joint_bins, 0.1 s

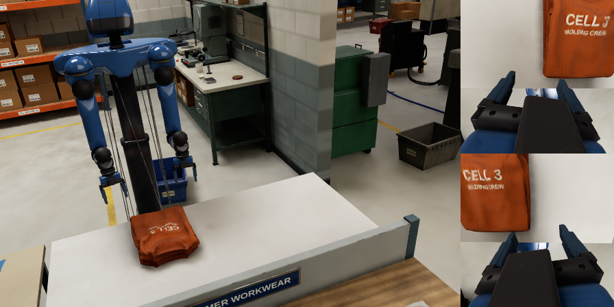R joints -4 2 117 2 -106 -4, 477 -179 1035, 23 5 -97, 16 -99 -1, 88. L joints -5 2 117 2 -106 -4, 477 176 1034, 23 -5 -97, -17 -99 1, 88. Torso joints 827. Base. Camera 2182 -129 2022, -85 28 -45, 35 93 -8

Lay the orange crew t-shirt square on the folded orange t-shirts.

129 121 137 128 125 127 246 129 122 137 128 126 126 246 128 128 128 128
